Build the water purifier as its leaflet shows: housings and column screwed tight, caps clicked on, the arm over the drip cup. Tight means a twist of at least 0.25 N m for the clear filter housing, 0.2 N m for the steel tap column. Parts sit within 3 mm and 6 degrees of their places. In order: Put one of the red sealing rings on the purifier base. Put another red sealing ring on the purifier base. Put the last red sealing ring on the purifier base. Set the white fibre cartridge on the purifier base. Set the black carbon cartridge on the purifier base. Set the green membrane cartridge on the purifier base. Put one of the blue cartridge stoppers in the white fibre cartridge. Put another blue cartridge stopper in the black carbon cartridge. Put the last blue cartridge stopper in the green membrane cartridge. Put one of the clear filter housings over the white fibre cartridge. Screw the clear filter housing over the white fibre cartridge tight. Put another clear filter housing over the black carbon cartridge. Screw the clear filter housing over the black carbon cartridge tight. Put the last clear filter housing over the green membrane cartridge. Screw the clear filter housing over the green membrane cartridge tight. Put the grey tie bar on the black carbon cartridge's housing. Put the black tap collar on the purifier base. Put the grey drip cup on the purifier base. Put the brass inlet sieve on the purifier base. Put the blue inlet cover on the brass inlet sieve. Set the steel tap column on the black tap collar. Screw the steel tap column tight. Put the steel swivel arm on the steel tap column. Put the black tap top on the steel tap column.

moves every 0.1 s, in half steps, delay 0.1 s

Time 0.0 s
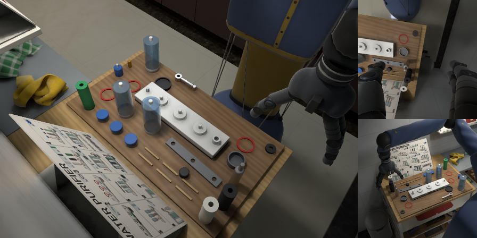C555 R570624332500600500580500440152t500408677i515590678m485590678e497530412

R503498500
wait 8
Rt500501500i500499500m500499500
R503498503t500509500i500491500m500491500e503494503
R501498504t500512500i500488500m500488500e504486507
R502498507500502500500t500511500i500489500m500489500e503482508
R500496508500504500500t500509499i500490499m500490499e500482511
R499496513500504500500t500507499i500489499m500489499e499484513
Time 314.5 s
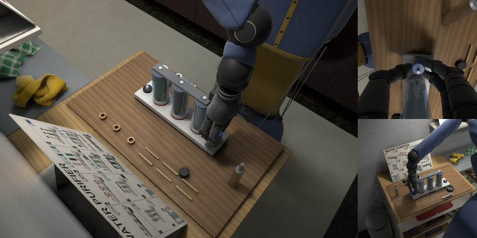C555 R537671360500600500434500425020t500477676i515520677m485519677e476527430

R503514500t500520492i500482494m500487496
Rt500523491i500480493m500485495
Rt500523490i500482494m500484494
R503504500
R503500500
R503496500
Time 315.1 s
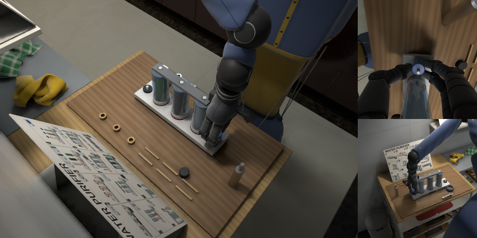C555 R537671360500600500434500425019t500478676i515520677m485519677e476527430

R503492500
hold
hold
R503498500
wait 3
Rt500519492i500484494m500486495
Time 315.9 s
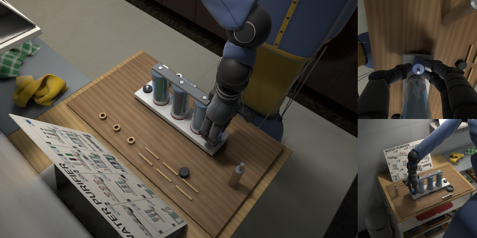C555 R537671360500600500434500425021t500477676i515521678m485520677e476527430

R503494500t500508497i500493498m500494498
Rt500499500i500501500m500501500
R503494500t500498500i500502500m500502500
R504494501t500498500i500503500m500503500
Rt500497500i500503500m500503500
Ri500503500
Rt500499500m500502500
Ri500501500
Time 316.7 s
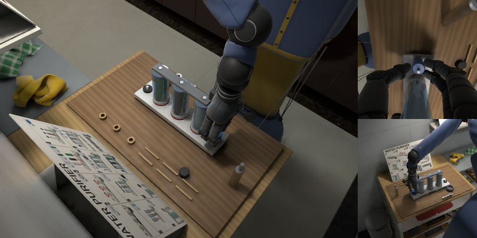C555 R537670360500600500434500425030t500473676i515526678m485524678e476526431

hold
Rt500499500i500501500m500502500
Rm500502500
Rm500502500
Rt500497500i500503500m500503500
R503490497500502500500m500503500
R506478491500504500500
R514450469500514500500
R523422439500528500500
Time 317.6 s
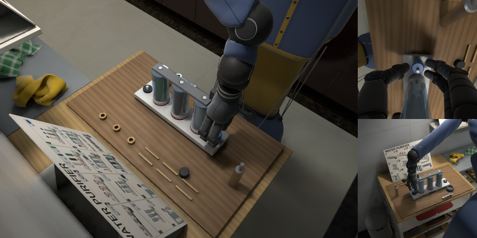C555 R537667358500600500432500427037t500469676i515529678m485529678e477524431

R532410412501540501500
R539414396501546501500
R541440395500548500500
R537470405500544500500
R526490433500532500500
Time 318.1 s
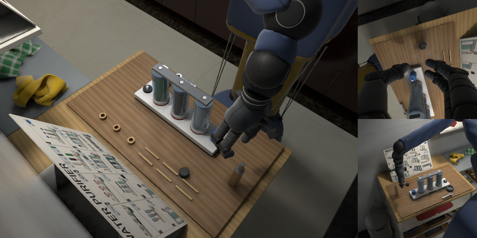C555 R546648333501600500409501458037t500469676i515529678m485529678e492523420

R515496464499518501500
R507498487
hold
R503498500
hold
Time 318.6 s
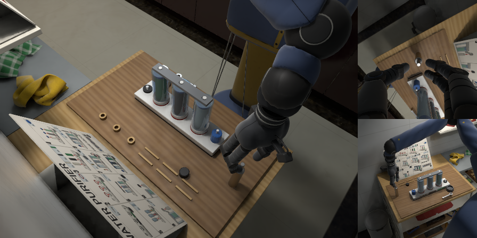C555 R549647326500600500405500469037t500469676i515529678m485529678e496525417

hold
hold
R501510501500502500500
R500524500
R499534501
R499536501
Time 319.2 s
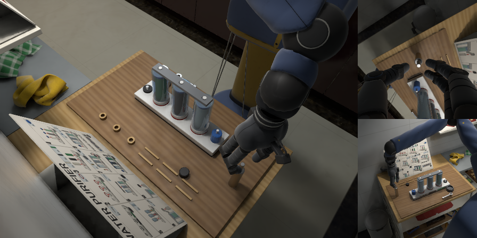C555 R549651326500600500405500470037t500469676i515529678m485529678e495528415

R501536501
R503534500
R504528501
R504522501t500503500i500496500m500496500
R503516500t500504500i500495500
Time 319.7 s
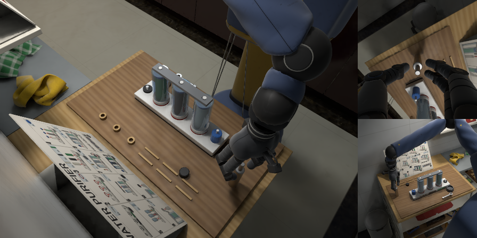C555 R548660326500600500405500470037t500469676i515529678m485529678e493533413

R503510500t500504500m500496500
Rt500504500i500495500m500496500
R501498501t500504500i500495500m500496500
Rt500504500m500496500
Rt500504500i500495500m500496500
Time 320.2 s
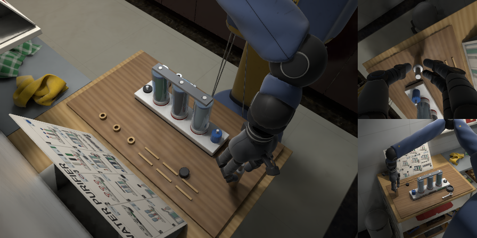C555 R548662326500600500405500470024t500476676i515522678m485523678e493534412

Rt500504500i500495500m500496500
Rt500504500m500496500
Rt500499500i500501500m500496500
Ri500501500m500496500
Rt500503499i500497499m500499499
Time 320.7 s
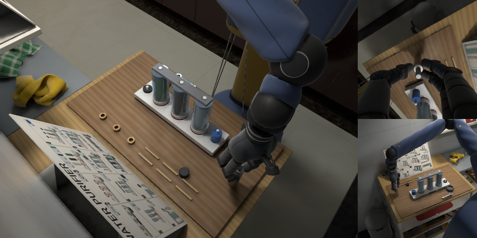C555 R548662326500600500405500470018t500478677i515519678m485518678e493534412

Rt500511497i500491498m500495498
Rt500513496i500490497m500494498
Rt500513495i500490496m500492497
Rt500513495i500490496m500491497
Ri500489496m500490496
R503488500
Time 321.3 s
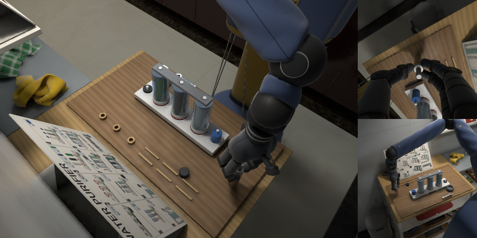C555 R548662326500600500405500470014t500481676i515517678m485517678e493534412

R500476503e506486506
R490444516500508500500
R477408533500520500500
R454382559500536500500t500515494i500488495m500489496
R435374582501548501500t500516494i500486495m500488496
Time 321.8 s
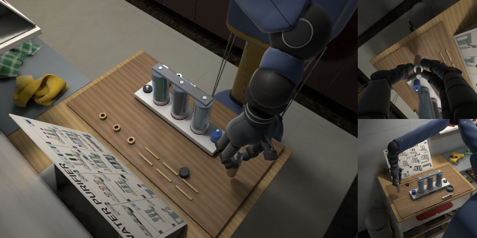C555 R542645333500600499401500484014t500481676i515517678m485517677e488523424

R425372595503554500500t500518492i500485494m500486495
R422376598503558500500
R422392598503558500500e438456613
R424414596503558500500e445464611
R424448596503558500500e458462610
